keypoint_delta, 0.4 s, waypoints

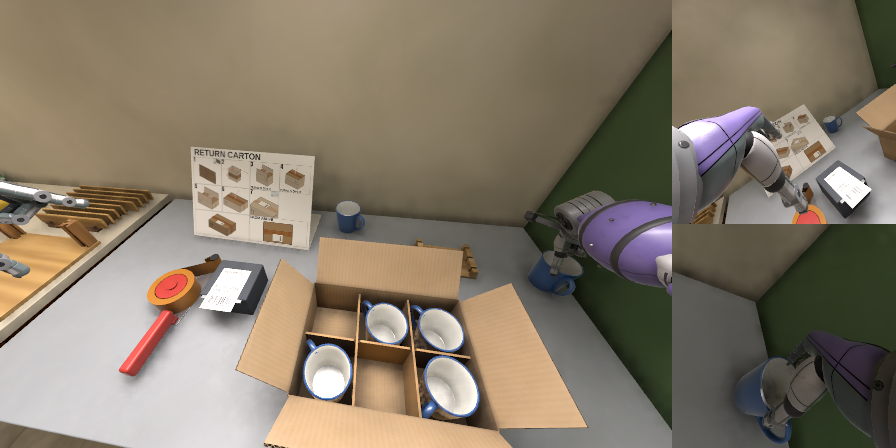R 599 468 381, 15 97 -21, 80 0 60, 55, tips 15 -1 125, 15 93 126, 6 44 63, -10 42 56. L -407 218 231, 32 89 31, -35 42 -84, 66, tips 15 9 124, 15 -100 126, 6 -43 74, -10 -40 66. Base. Head 7 41. Camera 1340, 0 66 75, 100 0 0

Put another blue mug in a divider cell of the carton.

R466471486520500509489500501t501539498i503462497m500501500r500501499 L500500500t500500500i500497499m500500500r500500500 B500500500
